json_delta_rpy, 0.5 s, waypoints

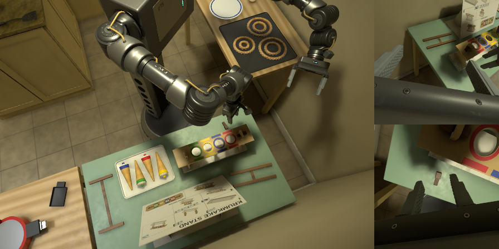R 528 -128 156, 21 -7 -98, -8 -99 6, 45. L 731 57 326, 16 -85 -50, -98 -19 0, 110. Base. Camera 587 -596 1149, -22 30 -93, 86 52 -3

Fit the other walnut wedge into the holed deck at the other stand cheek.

{"right": {"position": {"x": -21.2, "y": 2.3, "z": -106.8}, "rotation": {"roll": 2.4, "pitch": -5.8, "yaw": -27.8}}, "left": {"position": {"x": -0.3, "y": -0.3, "z": 0.3}}}
